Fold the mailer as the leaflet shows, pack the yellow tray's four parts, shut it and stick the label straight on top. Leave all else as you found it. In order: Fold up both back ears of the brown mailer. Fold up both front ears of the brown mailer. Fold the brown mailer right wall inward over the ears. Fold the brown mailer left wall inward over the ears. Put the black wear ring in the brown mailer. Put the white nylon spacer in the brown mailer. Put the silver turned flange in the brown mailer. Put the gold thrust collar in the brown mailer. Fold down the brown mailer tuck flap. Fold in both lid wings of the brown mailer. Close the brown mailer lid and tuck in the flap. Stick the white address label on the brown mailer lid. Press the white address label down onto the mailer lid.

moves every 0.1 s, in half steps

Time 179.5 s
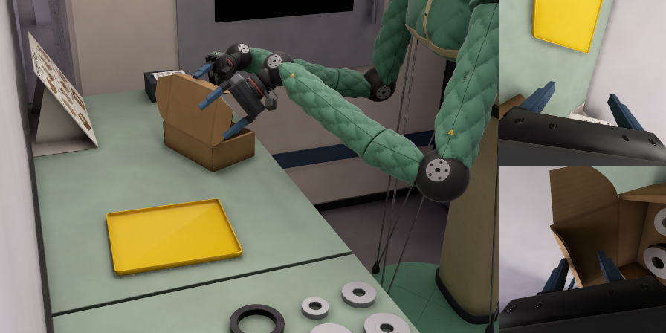C527 R461663702445518418514598512055e612687772 L476663634423558474445418482099e607662564

R475454475523496475500
R476454479523498473521
R473462491521500474500
R468470510520500478506
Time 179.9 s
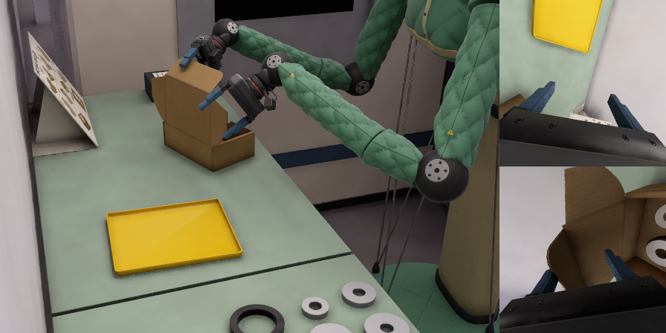C527 R454655698452541423532591528086e594683775 L476663634423558474445418482099e607662564

R456484544515500483500e420470521
R442494572511500488505e426468531
R432502580510496492500e425464536
R424504569511492497506e421458533
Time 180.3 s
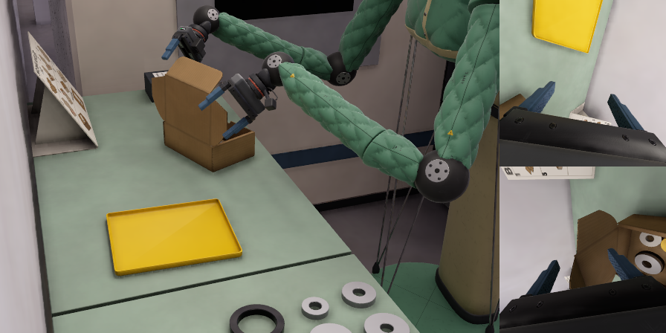C527 R441655712457551426538585537097e580676781 L476663634423558474445418482099e607662564

R417510549514488503500
R412514527514482508503
R421516500514482510500
R435516481512486509500 L502498500
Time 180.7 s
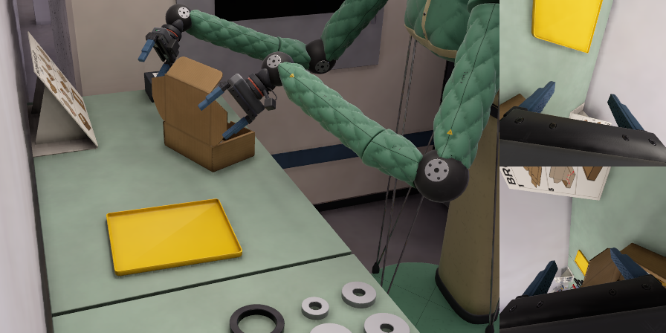C527 R422659716463557426528582549099e562666785 L476663634423558474445418482099e607662564

R454514463507492506500 L496496509
R469510451 L487496517501498502500
R477510445502500500500 L482496522501496502500
R480508447 L482496522500496500500e468502529
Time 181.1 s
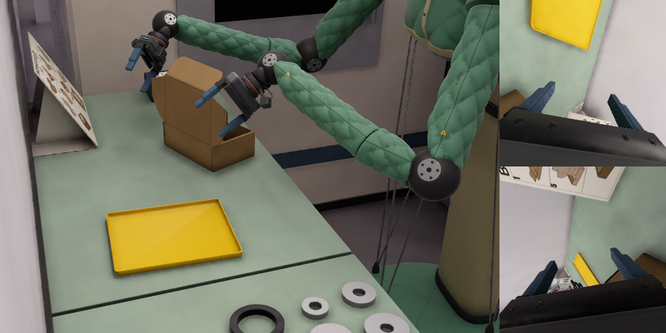C527 R415662706464558427526582552099e554663778 L473663638423557473446418480099e605663568

R488506466 L488496513
hold
R502496499
hold
